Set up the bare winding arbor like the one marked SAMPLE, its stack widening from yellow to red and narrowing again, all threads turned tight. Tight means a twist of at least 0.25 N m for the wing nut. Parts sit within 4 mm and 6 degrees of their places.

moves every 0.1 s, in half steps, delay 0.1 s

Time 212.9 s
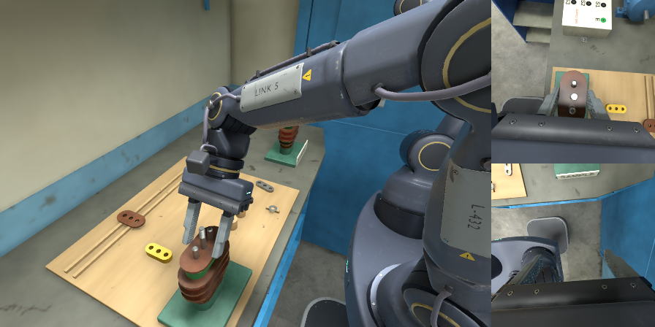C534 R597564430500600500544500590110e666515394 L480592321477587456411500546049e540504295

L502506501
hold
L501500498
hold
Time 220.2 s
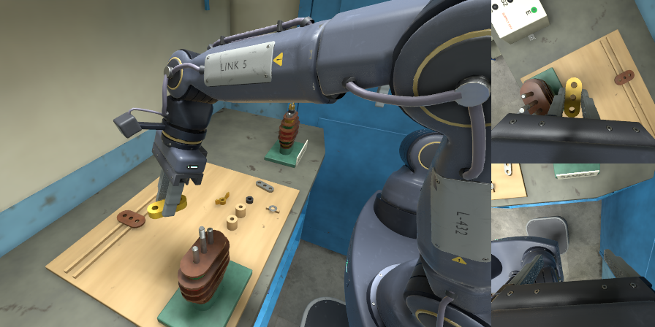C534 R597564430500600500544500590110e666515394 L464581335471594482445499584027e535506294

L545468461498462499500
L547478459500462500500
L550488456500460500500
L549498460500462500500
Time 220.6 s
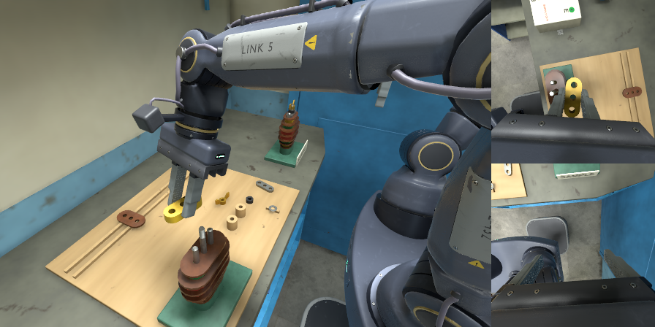C534 R597564430500600500544500590110e666515394 L473575327478594474423499564027e541504290

L538508469498468499500
L527512479499472498500
L512508489501484498500
hold
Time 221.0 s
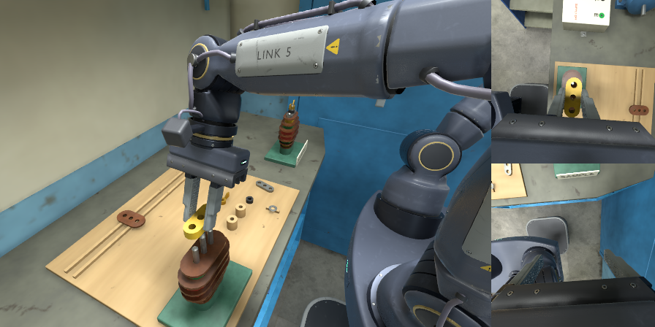C534 R597564430500600500544500590110e666515394 L480577321485594469411500545027e545503287

hold
hold
L502500501
L499500502
L500502500
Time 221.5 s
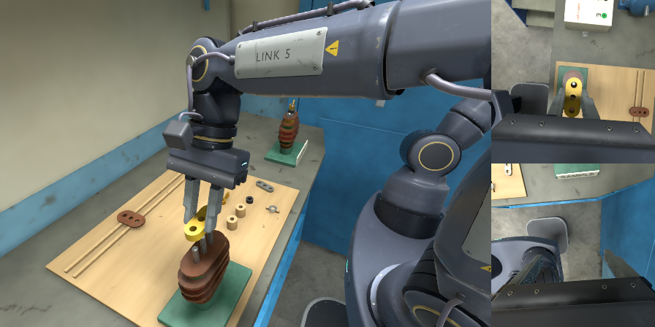C534 R597564430500600500544500590110e666515394 L480577321485594469411500545027e545503287

L500504500
L502508499
L502512499
L501508498
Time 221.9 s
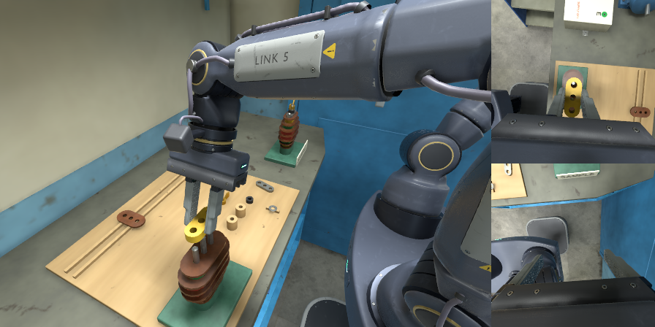C534 R597564430500600500544500590110e666515394 L480578321485594469411500545027e544503287

hold
hold
L501504498
L501502498
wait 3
L499500498
hold
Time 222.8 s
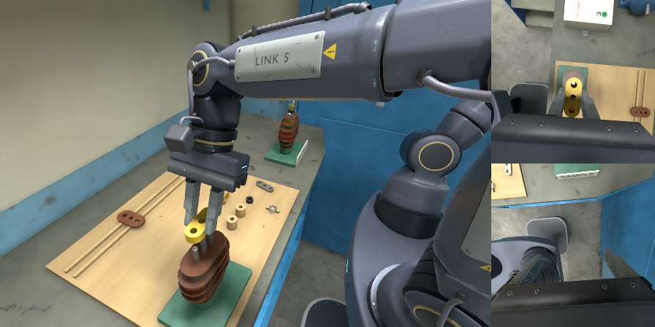C534 R597564430500600500544500590110e666515394 L480578321485594469411500545027e544503287

L498500499
L499500502
L501502502
L504502501
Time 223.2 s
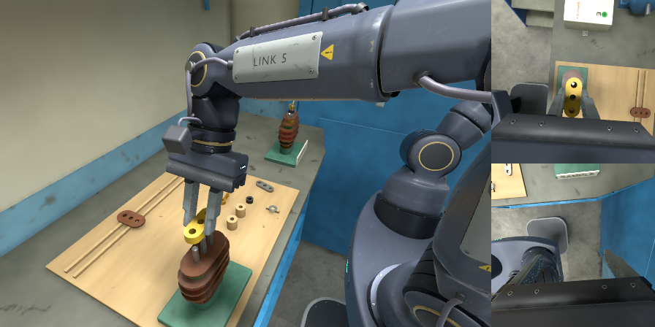C534 R597564430500600500544500590110e666515394 L480579321485594469411500545027e544503287

hold
L504502499
L505500497
L503500497
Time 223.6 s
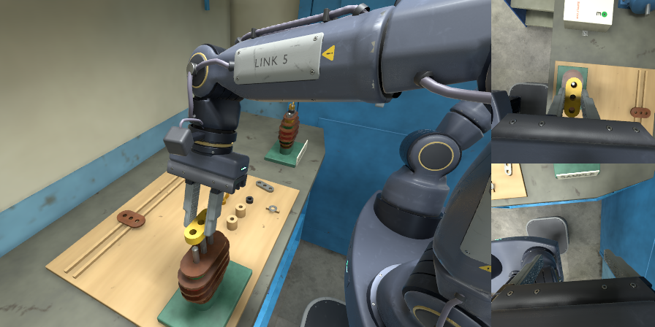C534 R597564430500600500544500590110e666515394 L480579321485594469411500545027e544503287

L499498498
hold
L498502499
hold
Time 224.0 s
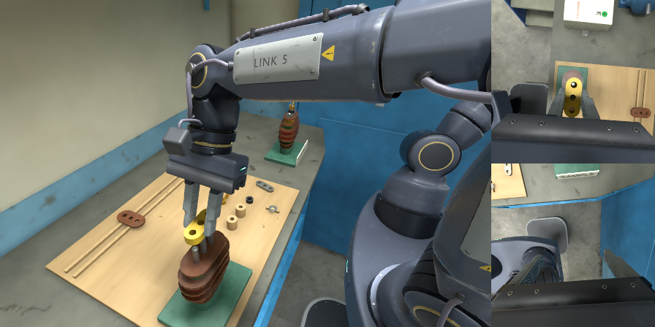C534 R597564430500600500544500590110e666515394 L480579321485594470411500545027e544503287

L502502501
L504502501
hold
L503500497
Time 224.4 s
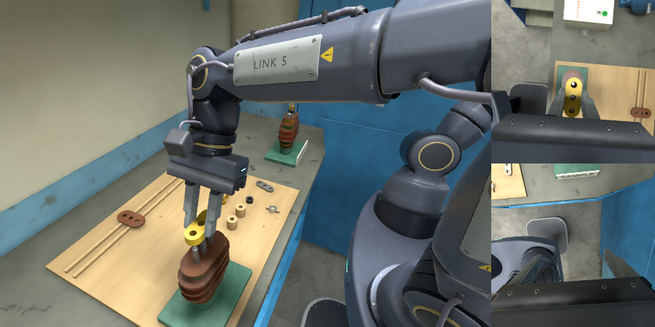C534 R597564430500600500544500590110e666515394 L480580321485594469411500545027e544503287

L504500495
L501502496
hold
L498502499
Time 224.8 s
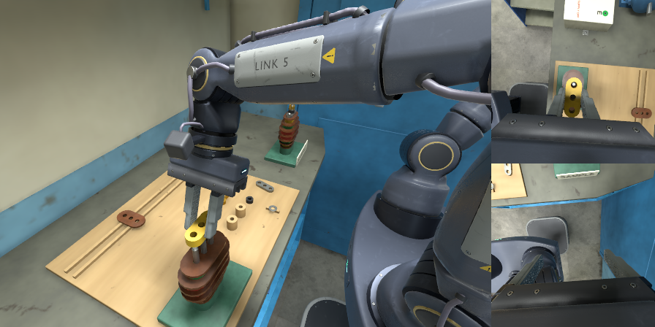C534 R597564430500600500544500590110e666515394 L480580321485594470411500545027e544503287

hold
hold
hold
L502506501
L504516501499500502500
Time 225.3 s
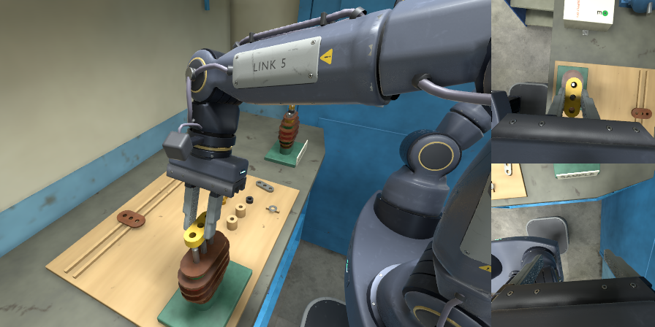C534 R597564430500600500544500590110e666515394 L480580321485594470411500545027e544503287

L502526501
L500532500
L500536500
L502534499
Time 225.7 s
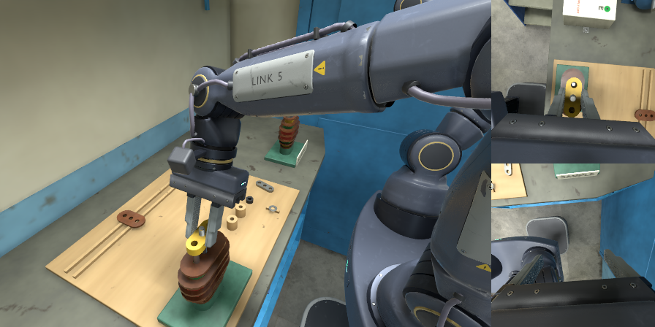C534 R597564430500600500544500590110e666515394 L480586321484594469411500545027e543504288

L502528499
L500522500500500500514
L500514500
L500508500
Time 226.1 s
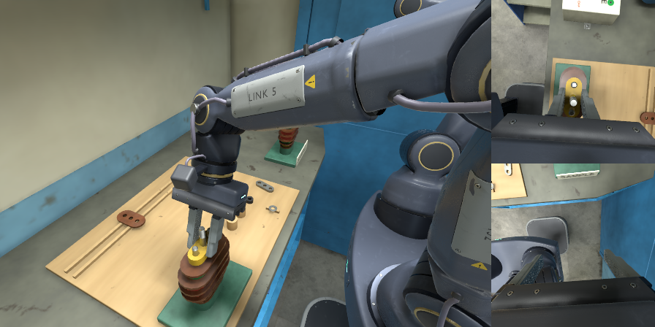C534 R597564430500600500544500590110e666515394 L480592321484594469411500545027e541504290

hold
L502500499
hold
hold
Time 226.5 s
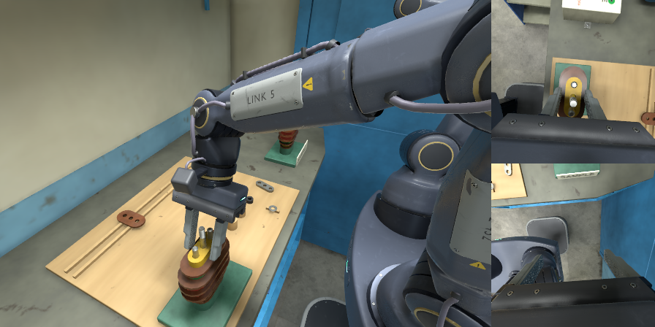C534 R597564430500600500544500590110e666515394 L480593321485594469411500545041e540504290

hold
hold
L501484498
L500466500500502500500
L500440500500510500500
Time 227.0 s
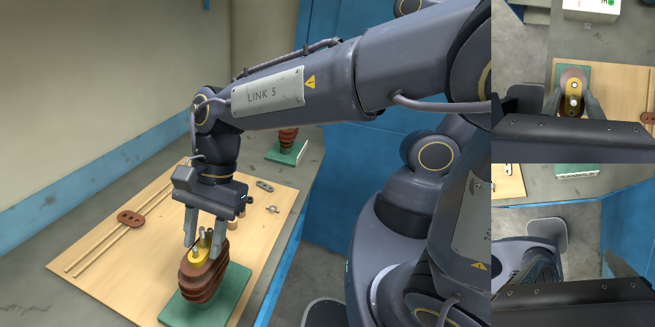C534 R597564430500600500544500590110e666515394 L480591321484594469411500545041e541504290

L499420502498518501500
L494408507498528501500
L485412515498534501504
L469434529497536503500
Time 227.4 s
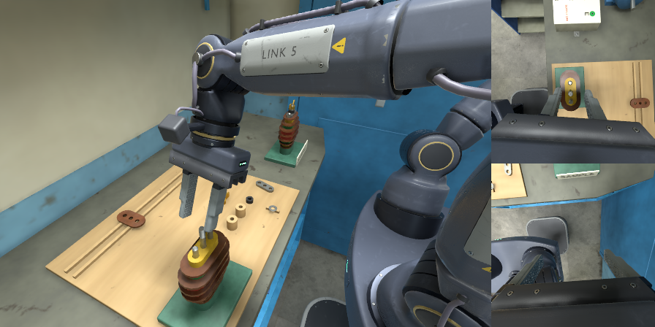C534 R597564430500600500544500590110e666515394 L479574322479593471419500559041e545503286

L452462543497538503507
L443500554497538503500
L438532557497536503503
L440550556496538505500
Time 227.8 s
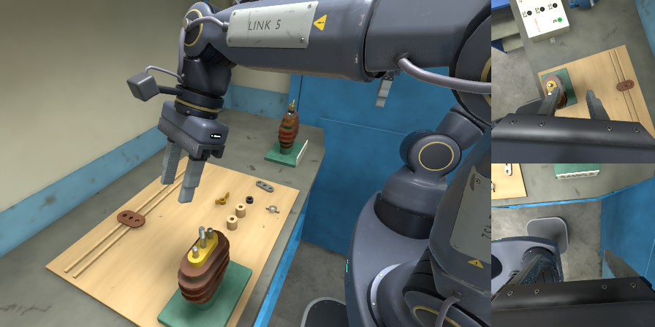C534 R597564430500600500544500590110e666515394 L469569332470592476438500579051e542504290

L443560552498538506503
L446564549499538504500
L446566549499536504500
L448568550500538506500
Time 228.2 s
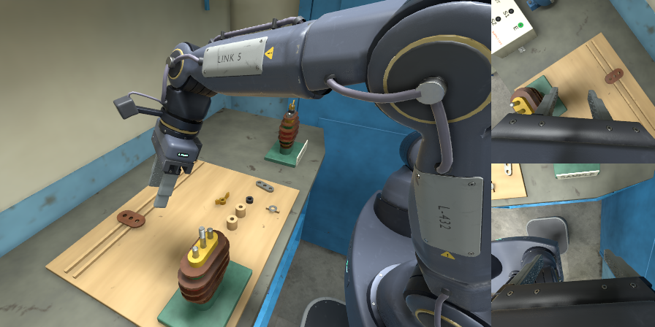C534 R597564430500600500544500590110e666515394 L456581343462591484462501593054e533507298

L451568548500538506500
L449570546501538504500
L449570548501538504500
L449570548501538504500
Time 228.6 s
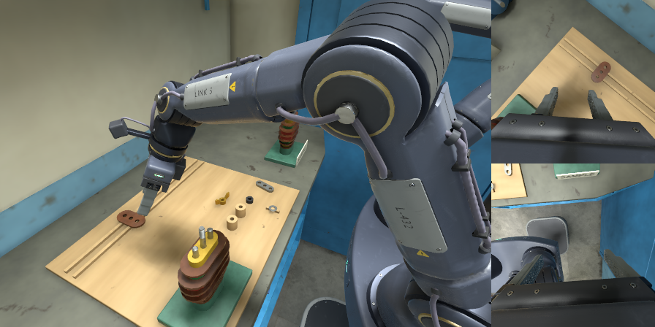C534 R597564430500600500544500590110e666515394 L445596354456590494489501599054e523514304

L449568548501538504500
L446564549503538505500
L446560549503538505500
L449552548503538505500
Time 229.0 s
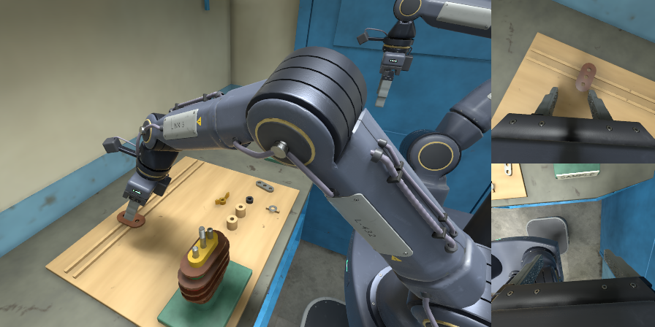C534 R597564430500600500544500590110e666515394 L433610364454588507517501599054e512524309

L451542546503536505500
L460526536503532505500
L475512522503526505500
L489504509503516503500
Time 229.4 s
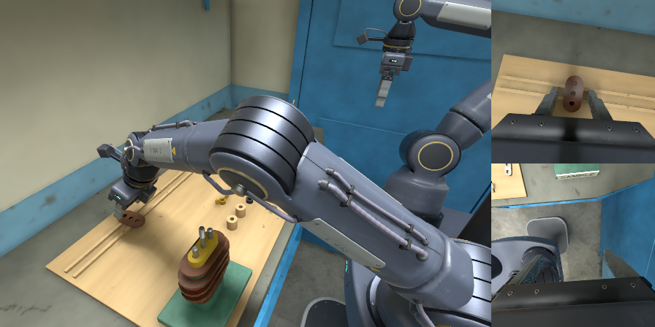C534 R597564430500600500544500590110e666515394 L424618373455587519541501591054e502536311

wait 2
L502498499500500500500
hold
L502500499
L502508499
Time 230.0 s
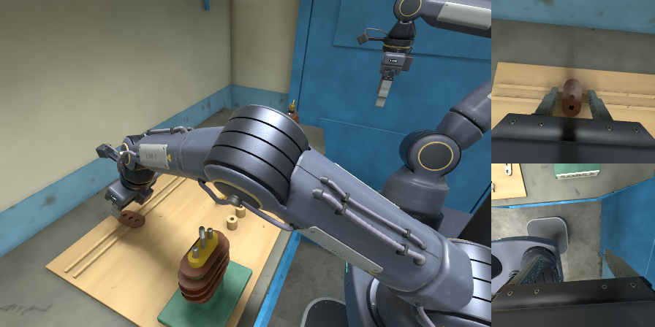C534 R597564430500600500544500590110e666515394 L423618374455586523545500589054e501538310

L502520499
L502528499
L502530499
L501526498
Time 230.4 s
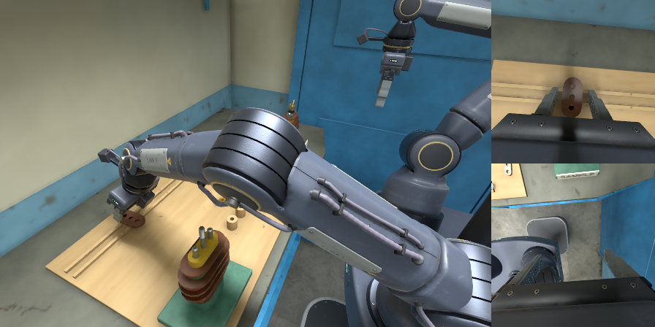C534 R597564430500600500544500590110e666515394 L423622374455587522545500589054e500539310

L501518498500500500477
L501510498
L501504498
hold
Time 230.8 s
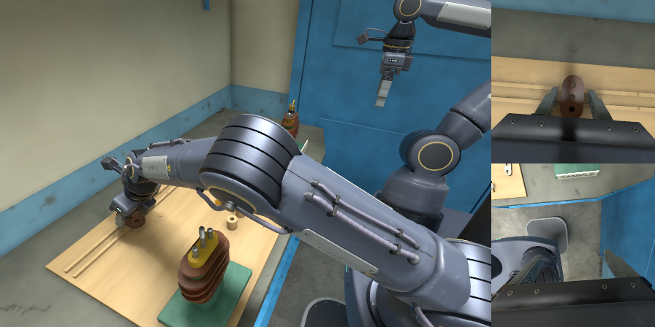C534 R597564430500600500544500590110e666515394 L423626374455587522545500589054e499541311

hold
hold
hold
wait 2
L504486499500496500500
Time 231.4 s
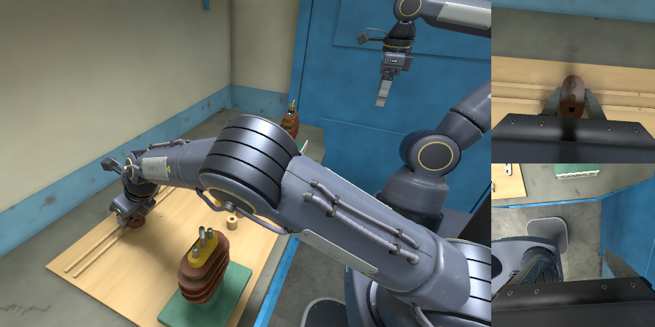C534 R597564430500600500544500590110e666515394 L423627374455587522545500589041e499541311

L508470494500490500500
L520452483500478500500
L531440471500468500500
L540432464500464500500
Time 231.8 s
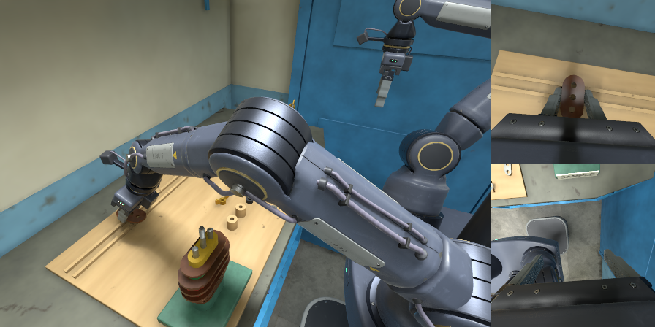C534 R597564430500600500544500590110e666515394 L425620372453587517534500594041e502536312

L543432460500462500500
L543434458498462499500
L546434457498460499500
L549434454500460500500
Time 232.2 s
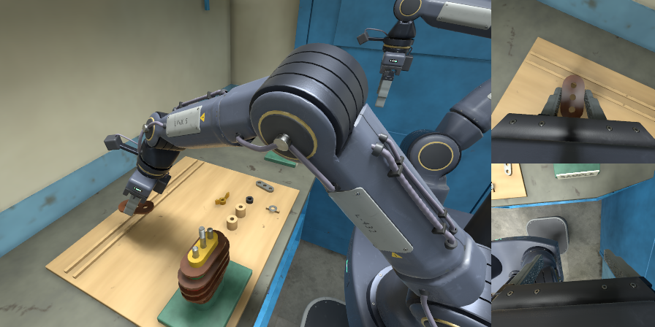C534 R597564430500600500544500590110e666515394 L434605363450586504507500600041e513523311

L549436454500460500500
L549438452498460499500
L551440452498462499500
L554442451498462499500
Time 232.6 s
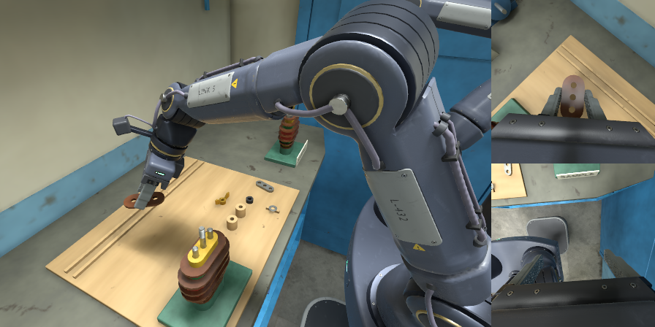C534 R597564430500600500544500590110e666515394 L445592354451586489478500598041e524514308

L554444449501462498500
L555446447501460498500
L557450448498460499500
L560456444498462499500
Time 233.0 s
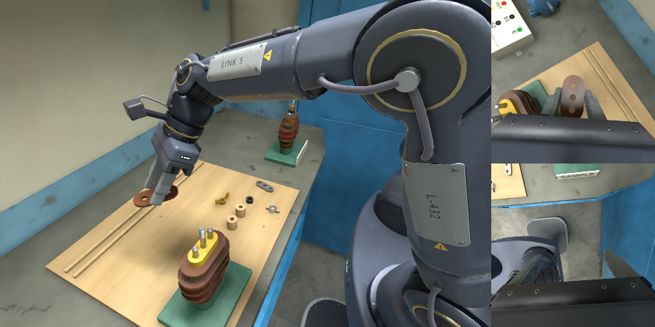C534 R597564430500600500544500590110e666515394 L456581343456587476451499587041e533508303

L560462442500462500500
L563470439501460498500
L563480441499462498500
L560498442498462499500
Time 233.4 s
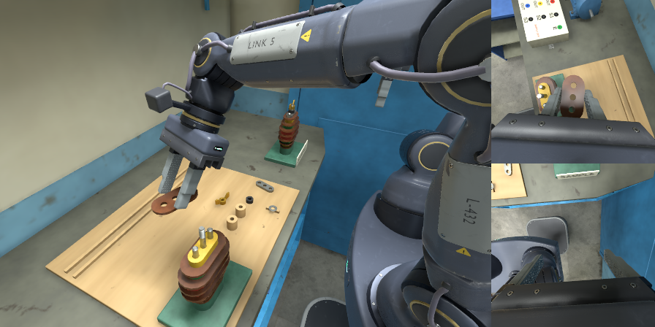C534 R597564430500600500544500590110e666515394 L469573331465587465428499570041e540504296

L557512448498462499500
L543516460501466498500
L526516476501472498500
L512510489498484499500
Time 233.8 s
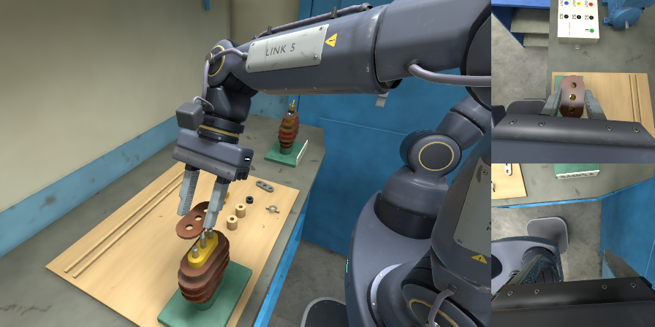C534 R597564430500600500544500590110e666515394 L479575322475587457413499549041e545503291

hold
L502498499500500500500
hold
L500500500
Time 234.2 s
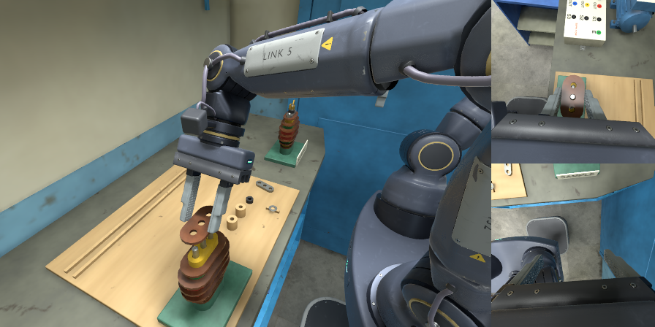C534 R597564430500600500544500590110e666515394 L480576321477586455411500545041e544503292

L500502500
L501504498
L501510498
L501512498
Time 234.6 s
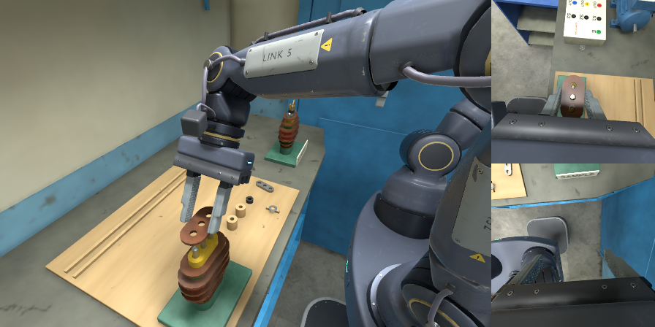C534 R597564430500600500544500590110e666515394 L480577321477586455411500545041e544503292

L502508499
hold
hold
hold
L500512500
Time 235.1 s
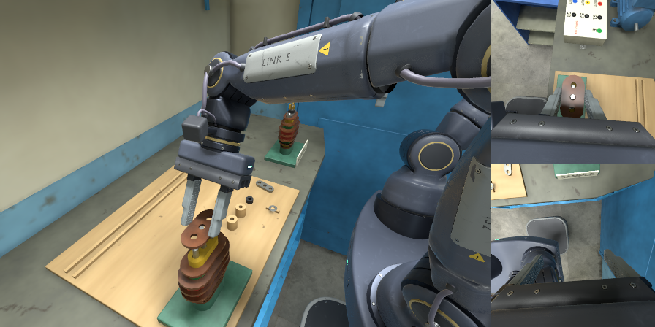C534 R597564430500600500544500590110e666515394 L480579321477586455411500545041e544503292

L500526500
L501532498
L501532498502500499500
L502530499
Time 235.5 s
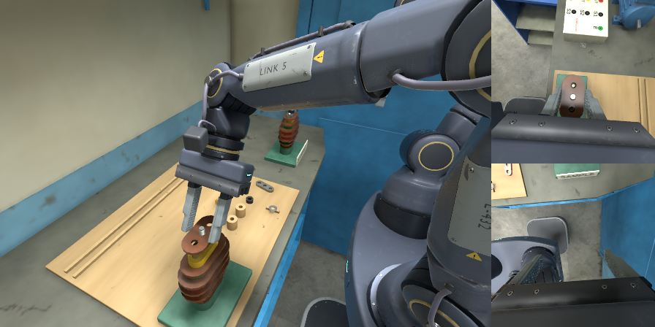C534 R597564430500600500544500590110e666515394 L480583321477586455411500545041e543503294

L502526501500500500514
L500516500
L500508500
hold
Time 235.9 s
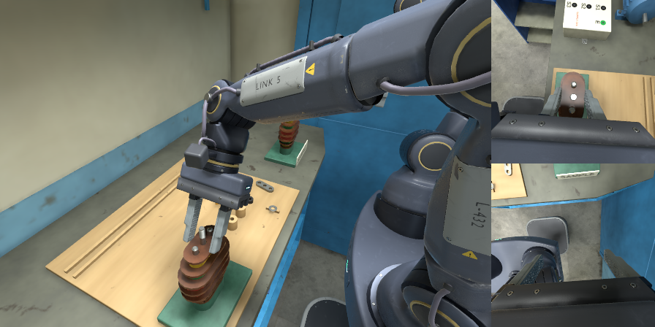C534 R597564430500600500544500590110e666515394 L480589321478587455411500545041e541504295

hold
hold
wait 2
L507486506502496501500
L512476518502490501500
